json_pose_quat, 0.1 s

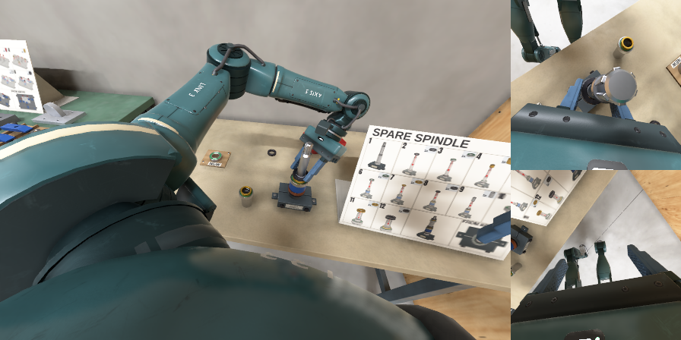R 387 -155 275, 0 0 -100, 0 -100 0, 110. L 420 212 143, -54 13 -83, 23 97 0, 47. Base. Head 46 46. Camera 85 58 505, 48 50 -72, 72 -69 0
{"right": {"position": [0.387, -0.155, 0.275], "rotation": [0.001, -1.000, 0.000, -0.001], "gripper": 0.110}, "left": {"position": [0.420, 0.212, 0.143], "rotation": [0.288, -0.108, -0.951, -0.033], "gripper": 0.047}, "base": [0.000, 0.000, 0.000], "head": [0.804, 0.803]}

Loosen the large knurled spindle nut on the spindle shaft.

{"right": {"position": [0.387, -0.155, 0.274]}, "left": {"position": [0.420, 0.211, 0.143], "rotation": [0.287, 0.134, -0.947, 0.041], "gripper": 0.037}}
